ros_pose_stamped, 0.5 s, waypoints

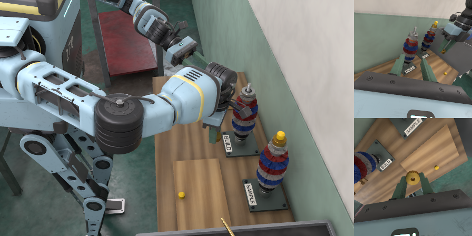R 517 -232 206, 0 0 -100, -37 -93 0, 34. L 494 18 261, 71 -63 -31, -66 -75 1, 43. Base. Camera 412 -938 971, -1 71 -70, 100 -1 -2
right_pose: {position: {x: 0.5166, y: -0.2325, z: 0.2063}, orientation: {x: -0.982, y: 0.187, z: -0.002, w: 0.001}}
right_gripper: {position: 0.0340}
left_pose: {position: {x: 0.4936, y: 0.0184, z: 0.2614}, orientation: {x: 0.758, y: -0.282, z: 0.549, w: 0.210}}
left_gripper: {position: 0.0426}
base: {forward: 0.0000, left: 0.0000, turn_left: 0.000}

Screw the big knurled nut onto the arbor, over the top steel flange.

right_pose: {position: {x: 0.5950, y: -0.1082, z: 0.3155}, orientation: {x: -0.982, y: 0.187, z: -0.002, w: 0.003}}
right_gripper: {position: 0.0000}
left_pose: {position: {x: 0.4931, y: 0.0185, z: 0.2603}, orientation: {x: 0.759, y: -0.282, z: 0.548, w: 0.210}}
